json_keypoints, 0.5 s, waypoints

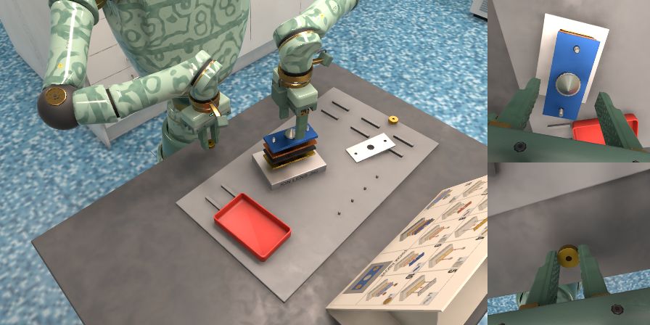R 363 -119 929, 0 0 -100, 16 -99 0, 23. L 513 16 1033, 1 1 -100, 99 -16 1, 64. Base. Camera 1038 -434 1668, -57 35 -74, 54 84 -2
{"right": {"points": [363.4, -118.6, 1048.7, 359.4, -97.6, 928.7, 366.1, -139.7, 928.7]}, "left": {"points": [511.8, 14.8, 1152.8, 554.1, 9.5, 1033.1, 471.5, 22.6, 1032.6]}, "base": [0.0, 0.0, 0.000]}

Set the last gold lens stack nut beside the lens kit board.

{"right": {"points": [364.0, -119.2, 1023.4, 360.0, -98.5, 903.6, 366.3, -137.9, 903.2]}, "left": {"points": [511.4, 15.6, 1132.5, 552.8, 10.7, 1012.7, 471.6, 22.9, 1012.3]}, "base": [0.1, -0.1, 0.000]}
